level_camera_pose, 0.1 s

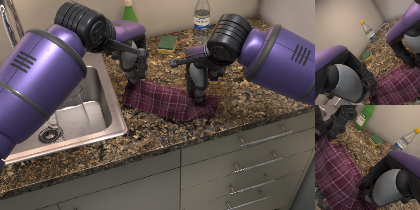R 107 686 796, 0 100 -1, -13 1 99, 0, tips 26 74 217, 42 94 220, 11 88 218, -18 74 98, -39 74 89. L -94 591 801, 5 99 16, -30 17 -94, 0, tips 26 -69 219, 42 -90 219, 12 -90 219, -18 -75 98, -39 -73 89. Camera 713, -3 67 74, 100 4 0
R527672449500600499487501599000t500500500i500500500m500500500r500500500l500500500 L477648450505599516470517406000t500500500i500500500m500500500r500500500l500500500

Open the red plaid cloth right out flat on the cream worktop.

R527672449500600498487502599000t502517494i498492497m499494497r500501499l501500500 L476648450t502478493i497510496m499510495r500499500l501500500
